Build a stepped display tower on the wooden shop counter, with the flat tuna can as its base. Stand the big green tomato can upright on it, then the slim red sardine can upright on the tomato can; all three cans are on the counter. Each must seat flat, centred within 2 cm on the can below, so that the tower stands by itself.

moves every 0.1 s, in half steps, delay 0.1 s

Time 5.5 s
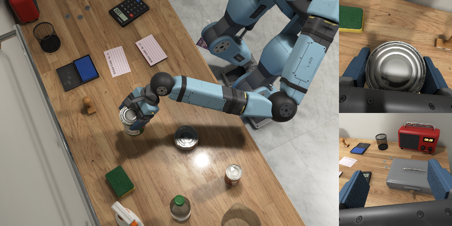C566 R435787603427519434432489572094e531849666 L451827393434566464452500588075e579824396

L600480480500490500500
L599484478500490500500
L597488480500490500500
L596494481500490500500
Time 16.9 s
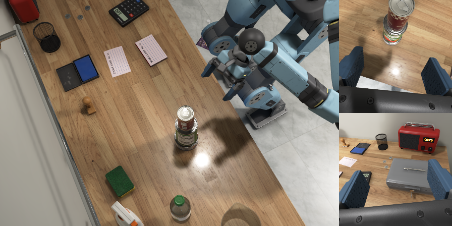C566 R435787603427519434432489572094e531849666 L518795404446574460440499580094e621807380

done
